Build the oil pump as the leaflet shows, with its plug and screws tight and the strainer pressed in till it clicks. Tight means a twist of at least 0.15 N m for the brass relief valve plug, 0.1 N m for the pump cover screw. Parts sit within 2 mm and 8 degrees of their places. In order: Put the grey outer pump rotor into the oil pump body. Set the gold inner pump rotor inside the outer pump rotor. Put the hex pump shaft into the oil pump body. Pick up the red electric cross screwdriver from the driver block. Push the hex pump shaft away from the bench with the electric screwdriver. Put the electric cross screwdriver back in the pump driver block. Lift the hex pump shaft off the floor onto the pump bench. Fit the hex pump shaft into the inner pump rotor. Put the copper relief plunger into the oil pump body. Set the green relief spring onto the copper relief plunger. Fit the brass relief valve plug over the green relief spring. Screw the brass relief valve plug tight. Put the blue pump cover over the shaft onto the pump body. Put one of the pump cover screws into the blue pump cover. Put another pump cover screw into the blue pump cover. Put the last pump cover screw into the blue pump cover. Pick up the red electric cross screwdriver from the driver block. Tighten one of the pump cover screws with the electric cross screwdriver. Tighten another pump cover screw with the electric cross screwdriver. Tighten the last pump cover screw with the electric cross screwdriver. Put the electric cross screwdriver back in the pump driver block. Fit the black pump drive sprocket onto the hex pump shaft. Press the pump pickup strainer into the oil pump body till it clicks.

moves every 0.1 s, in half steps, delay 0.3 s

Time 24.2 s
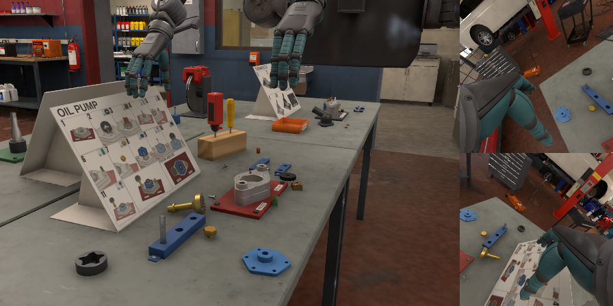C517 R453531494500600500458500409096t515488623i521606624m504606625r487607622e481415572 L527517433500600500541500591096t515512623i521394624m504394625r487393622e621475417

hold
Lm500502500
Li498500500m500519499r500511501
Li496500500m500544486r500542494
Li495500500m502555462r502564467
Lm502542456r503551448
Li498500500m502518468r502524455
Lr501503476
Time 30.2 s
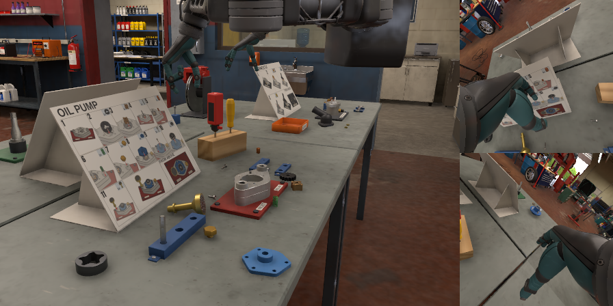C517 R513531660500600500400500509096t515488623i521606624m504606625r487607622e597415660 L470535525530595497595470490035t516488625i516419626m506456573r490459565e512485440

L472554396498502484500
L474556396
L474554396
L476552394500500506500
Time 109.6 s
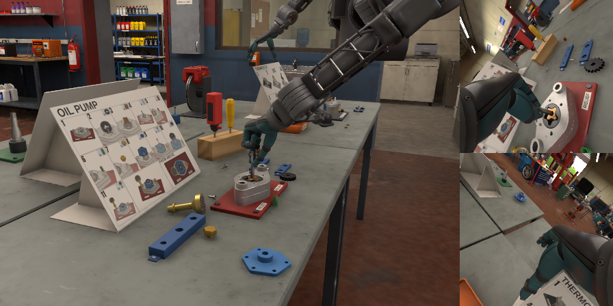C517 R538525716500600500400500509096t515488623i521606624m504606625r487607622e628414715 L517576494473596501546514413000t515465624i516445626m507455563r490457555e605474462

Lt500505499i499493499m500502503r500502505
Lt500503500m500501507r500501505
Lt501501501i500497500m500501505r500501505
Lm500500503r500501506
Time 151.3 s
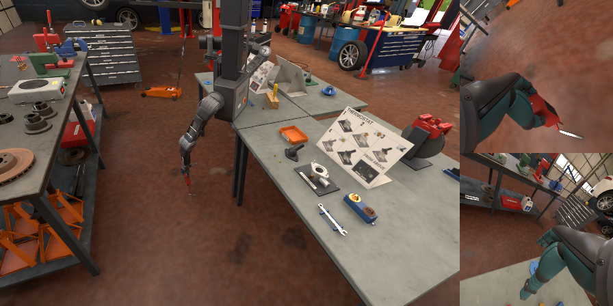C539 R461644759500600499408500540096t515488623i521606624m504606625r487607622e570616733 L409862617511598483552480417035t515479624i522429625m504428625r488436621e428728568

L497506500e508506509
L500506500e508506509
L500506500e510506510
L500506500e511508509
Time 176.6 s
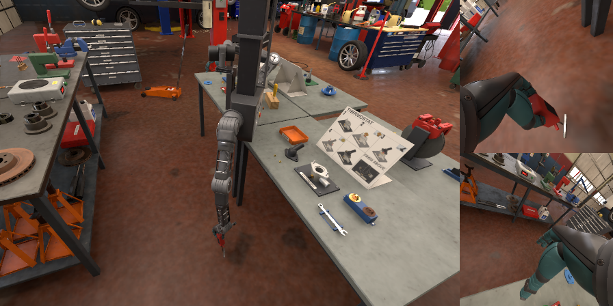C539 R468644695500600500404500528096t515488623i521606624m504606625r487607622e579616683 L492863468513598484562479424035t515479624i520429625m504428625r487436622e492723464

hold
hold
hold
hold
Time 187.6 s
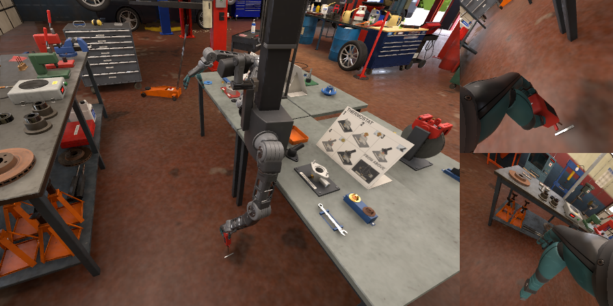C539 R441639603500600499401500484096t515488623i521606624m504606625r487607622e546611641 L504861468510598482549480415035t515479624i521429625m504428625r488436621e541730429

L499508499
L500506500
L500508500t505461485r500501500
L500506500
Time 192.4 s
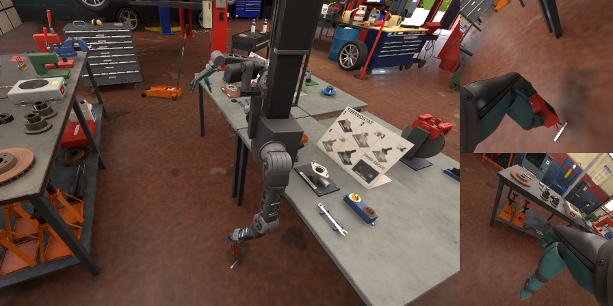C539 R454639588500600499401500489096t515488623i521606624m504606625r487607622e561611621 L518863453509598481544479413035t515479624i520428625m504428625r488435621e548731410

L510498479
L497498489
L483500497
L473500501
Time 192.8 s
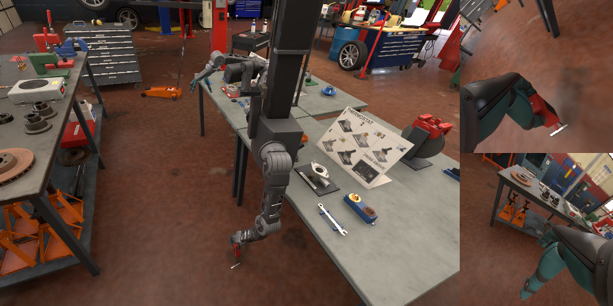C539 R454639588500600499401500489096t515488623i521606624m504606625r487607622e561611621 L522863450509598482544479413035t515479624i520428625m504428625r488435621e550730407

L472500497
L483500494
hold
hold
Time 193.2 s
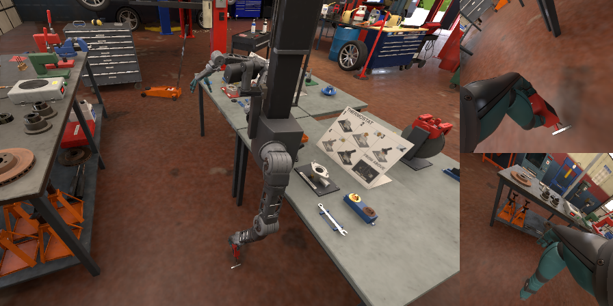C539 R454639588500600500401500489096t515488623i521606624m504606625r487607622e561611621 L519863449509598482544479413035t515479624i520428625m504428625r488435621e547729406

hold
hold
hold
hold
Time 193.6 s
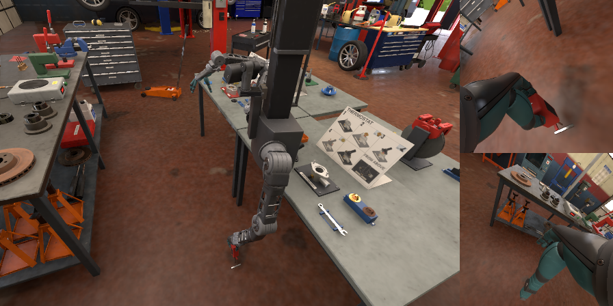C539 R454639588500600499401500489096t515488623i521606624m504606625r487607622e561611621 L518863448509598481544479413035t515479624i520428625m504428625r488435621e545729406

L499500499
Lt503461486m501514496r500501500
hold
hold
Lm500515495r500499500
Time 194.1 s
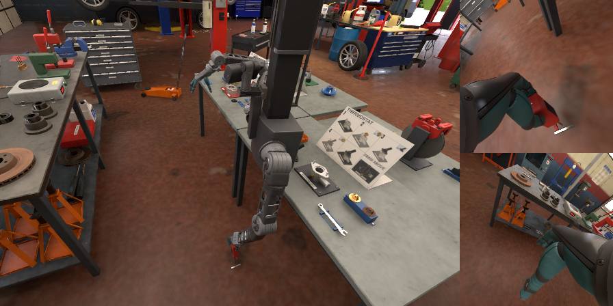C539 R454639588500600499401500489096t515488623i521606624m504606625r487607622e561611621 L517863448509598481544479413035t515479624i520428625m504428625r488435621e545729406

hold
B499504500
Lr501501500 B496516500
B492531500
B489541500
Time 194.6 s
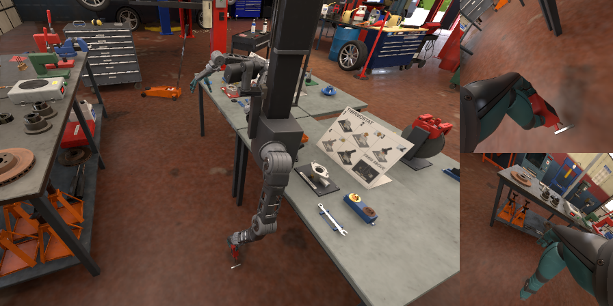C539 R454639588500600499401500489096t515488623i521606624m504606625r487607622e561611621 L517863448509598481544479413036t514479624i521428625m504428625r487435622e545729406

B489540500
B492528500
Lr500499500
hold
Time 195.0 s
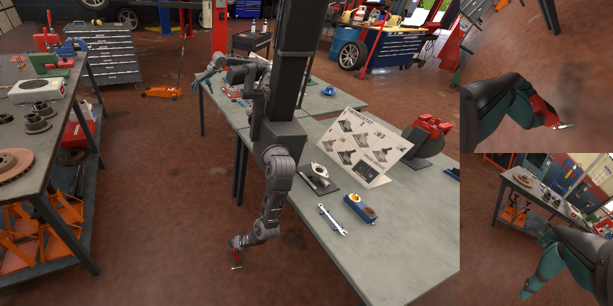C539 R457638579500600500401500489096t515488623i521606624m504606625r487607622e565611611 L520863439509598482544479413036t514479624i521429625m504428625r488435622e549729397

hold
Lt504461485r501501500
hold
hold
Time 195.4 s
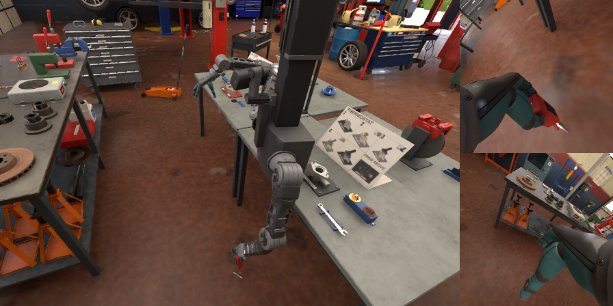C539 R461639571500600500401500489096t515488623i521606624m504606625r487607622e568611604 L524863431509598482544479413036t514479624i521429625m504428625r487435622e552729389

L499500501
hold
Lr500499500
hold
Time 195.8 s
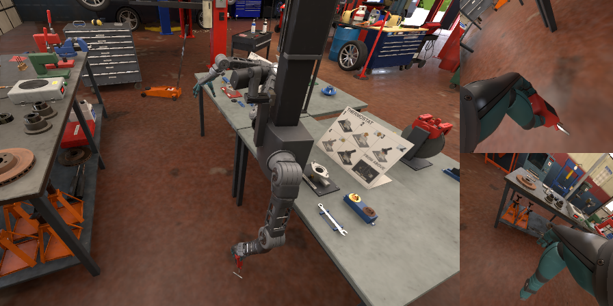C539 R461639571500600499401500489096t515488623i521606624m504606625r487607622e568611604 L524863431509598481544479413036t514479624i521429625m504428625r488435622e552729390

L500498497
L494498506r501501499
L486500514
L477500514r501502499
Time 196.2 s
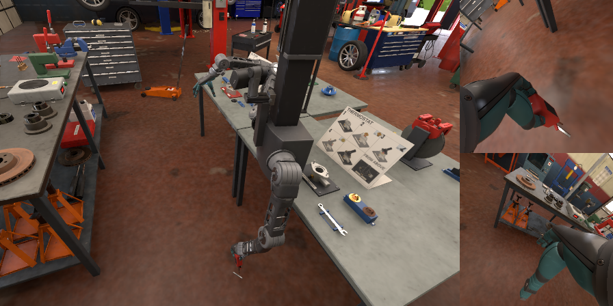C539 R461639572500600499401500489096t515488623i521606624m504606625r487607622e568611604 L524863432509598481544479413036t514479624i521428625m504428625r487435622e551729390

L473500506
L473500492
L476500478
L481500471
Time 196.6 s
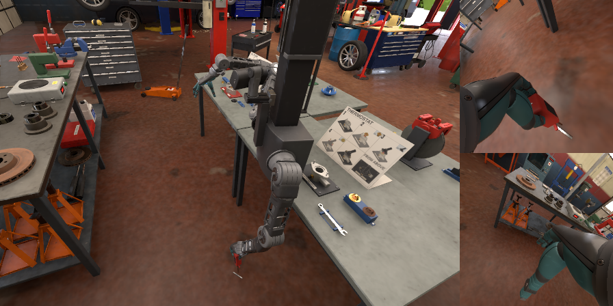C539 R461639572500600500401500489096t515488623i521606624m504606625r487607622e568611604 L522863434509598482544479413036t514479624i521429625m504428625r488435621e551730392

L486498471
L491500473
L492500472
L494500473
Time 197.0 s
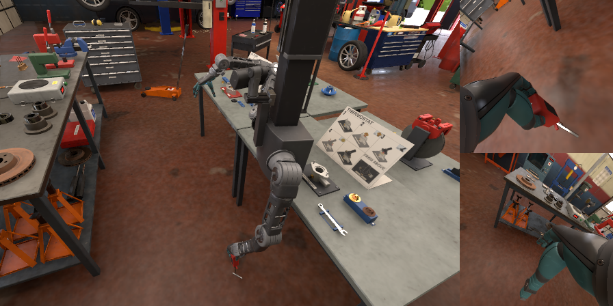C539 R461639572500600499401500489096t515488623i521606624m504606625r487607622e568611604 L517863431509598482544479413036t514479624i521429625m504428625r488436621e548729392

L496500470
L499500470
L502500473
L507500490
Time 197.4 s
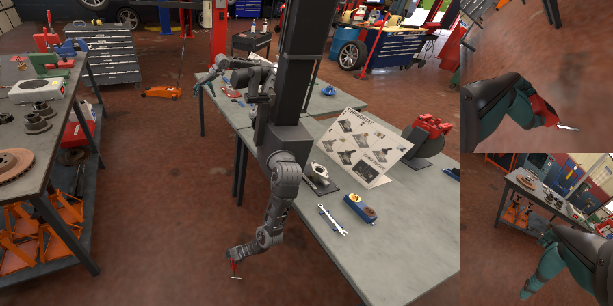C539 R461639572500600499401500489096t515488623i521606624m504606625r487607622e568611604 L515863425509598482544479413036t514479624i521429625m504428625r488436621e549729391

L513500507t505461485r500502500
L519500517
L522500515
L517500506r501499500
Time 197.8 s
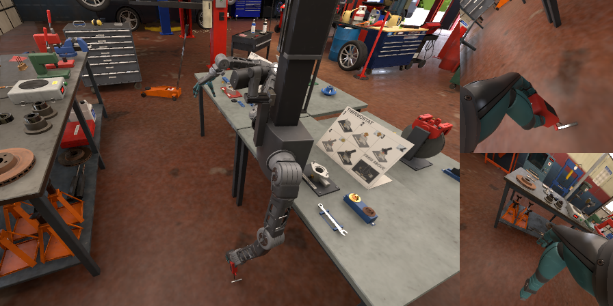C539 R461639572500600499401500489096t515488623i521606624m504606625r487607622e568611604 L515863421509598482544479413036t514479624i521429625m504428625r488436621e551729390

Lr501498501
hold
Lr501500500
Lr500499500
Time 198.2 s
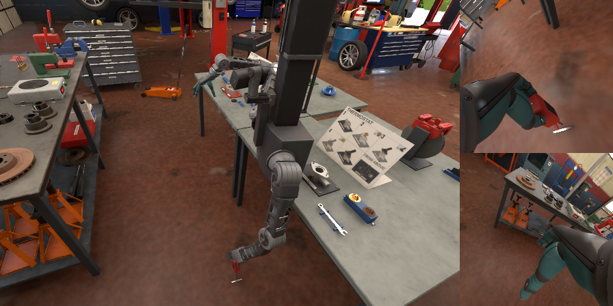C539 R461639572500600499401500489096t515488623i521606624m504606625r487607622e568611604 L520863423509598482544479413036t515479624i520429625m504428625r487436621e552729389

L497500500
L490500498
L486500500
hold
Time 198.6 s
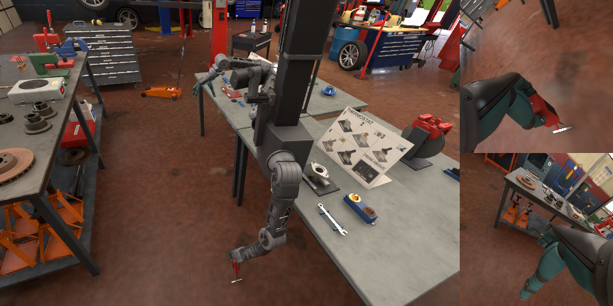C539 R461639572500600499401500489096t515488623i521606624m504606625r487607622e568611604 L519863423509598482544479413036t515479624i520429625m504428625r488436622e552729389

hold
hold
hold
hold
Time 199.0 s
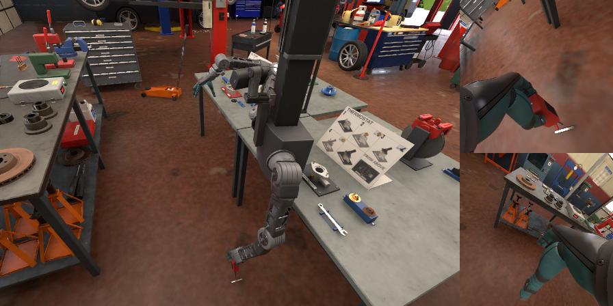C539 R460639572500600499401500489096t515488623i521606624m504606625r487607622e568611604 L517863423509598482544479413036t515479624i520428625m504428625r487435622e551729390

hold
L490500501
L483500500499502499500e480500508
L476500492e479500507
L479500481t503461485r501500500e489500503
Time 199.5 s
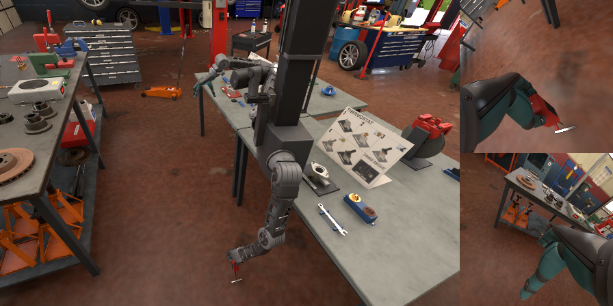C539 R461639572500600499401500489096t515488623i521606624m504606625r487607622e568611604 L518863423509598482544479413036t515479624i520428625m504428625r487435622e551729390

L494500464e504500493
L512500452e513498485
L522500451e519496479
L524498458e520498481
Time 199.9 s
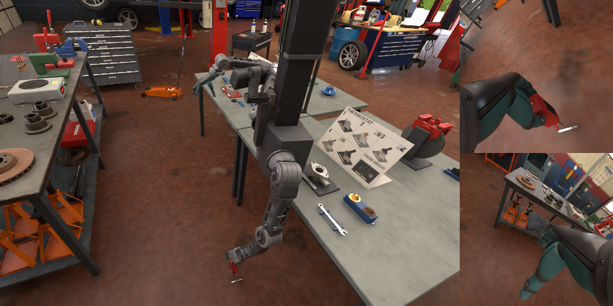C539 R460639572500600500401500489096t515488623i521606624m504606625r487607622e568611604 L514863422510598481543479412036t515479624i520428625m504428625r487435622e549729391

L525498468e523496484
L526500475e520496486
L520500503e513500493
L512500530e503502500
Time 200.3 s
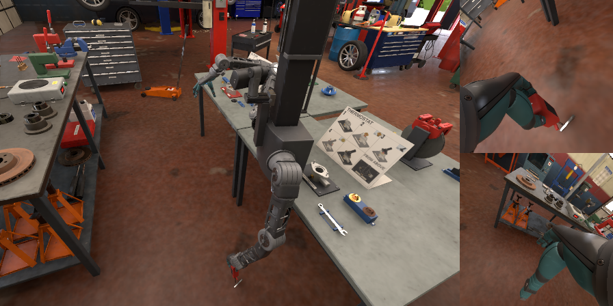C539 R461639572500600499401500489096t515488623i521606624m504606625r487607622e568611604 L517863413510598481543479412036t515479624i520429625m504428625r488436621e552729388

L510498548e500502503
L517500541e503500500
L535500514e517498492
L550500486e531496484
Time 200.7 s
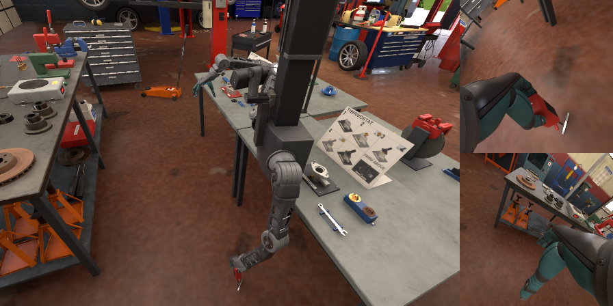C539 R461639571500600499401500489096t515488623i521606624m504606625r487607622e568611604 L521863413510598481543479412036t515479624i520429625m504428625r488436621e555728387

L553498466e540494481
L545498463e537494487
L531498460e531494489
L521500458e523496492
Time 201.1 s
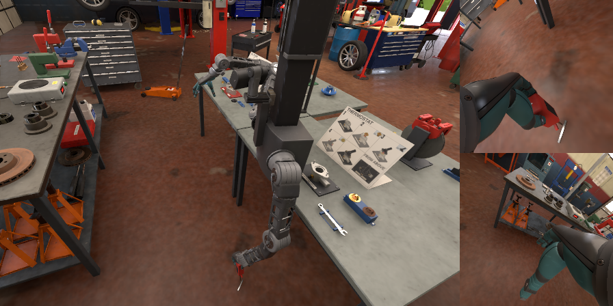C539 R460639572500600500401500489096t515488623i521606624m504606625r487607622e568611604 L527864417510598481543479412036t515479624i520429625m504428625r488436621e558728386

L515500452e517498492
L507500452e507498493
L489498477e494502497
L467498506e477504502
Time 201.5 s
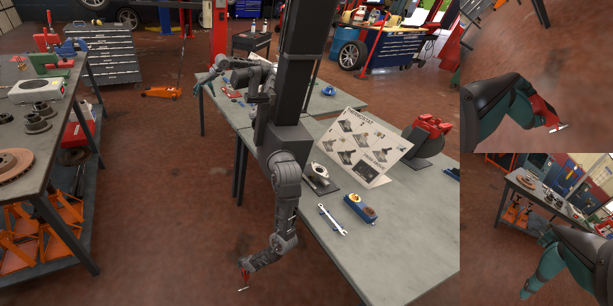C539 R461639572500600499401500489096t515488623i521606624m504606625r487607622e568611604 L534863409510598481543479412036t515479624i521429625m504428625r488436621e565727384

L453500520e467506506
L452500510e466504508
L464498479e476502504
L481498451e484500498
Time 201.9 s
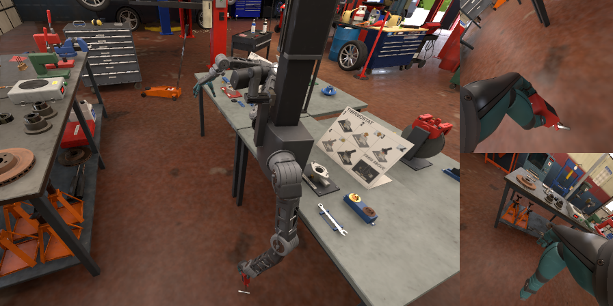C539 R461639571500600499401500489096t515488623i521606624m504606625r487607622e568611604 L533863404510598481543479412036t515479624i521429625m504428625r488436622e564727383

L499500438e494500494
L506500442e497500494
L512498449e503498494
L521498455e507498493
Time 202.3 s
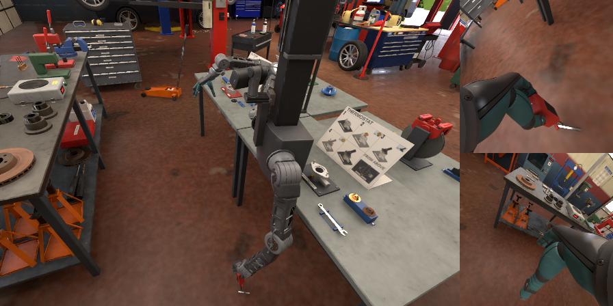C539 R460639572500600500401500489096t515488623i521606624m504606625r487607622e568611604 L526863402510598481543479412036t515479624i521429625m504428625r488435622e559727384

L529498458e512498492
L535500464e514498492
L525500477e511498495
Le506500497
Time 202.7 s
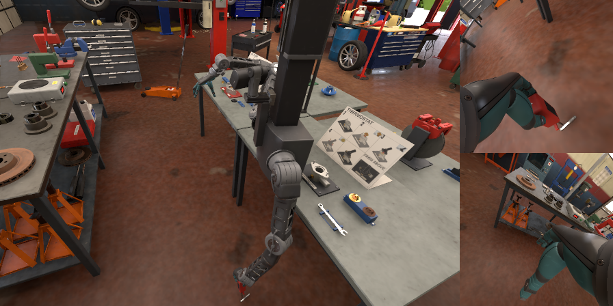C539 R460639572500600500401500489096t515488623i521606624m504606625r487607622e568611604 L528863392510598481543479412036t515479624i521429625m504428625r488435622e559727383

hold
hold
hold
hold
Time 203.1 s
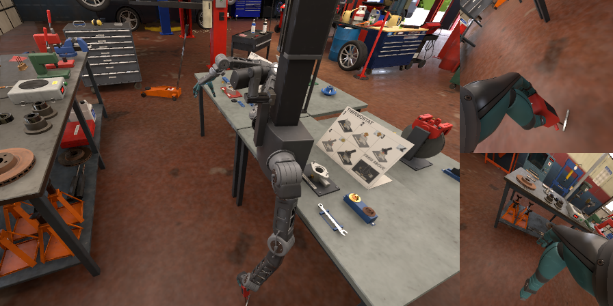C539 R461639572500600499401500489096t515488623i521606624m504606625r487607622e568611604 L533863386510598481543479412036t515479624i521429625m504428625r488436622e561727383

hold
L500498500
hold
hold
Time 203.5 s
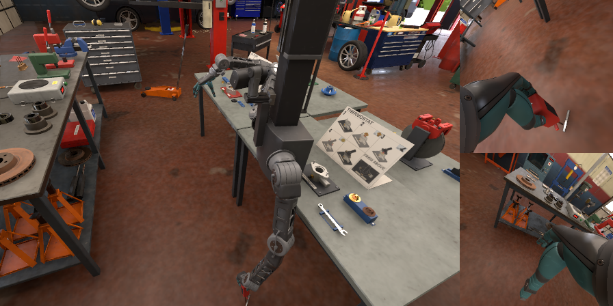C539 R461639572500600499401500489096t515488623i521606624m504606625r487607622e568611604 L532864387510598481543479412036t515479624i521429625m504428625r488436622e561727383

hold
hold
L501496518
L503492538
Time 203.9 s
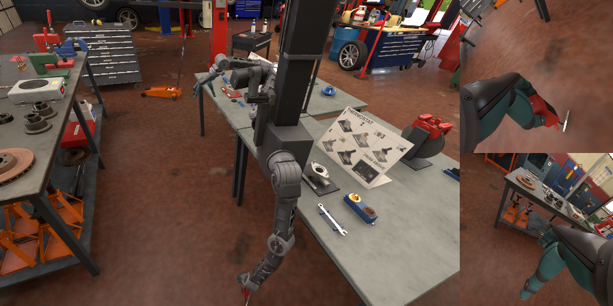C539 R461639572500600499401500489096t515488623i521606624m504606625r487607622e568611604 L532863387510598481543479412036t515479624i521429625m504428625r488436622e561727382

L507490551501498501500
L506490547
L505494531
hold
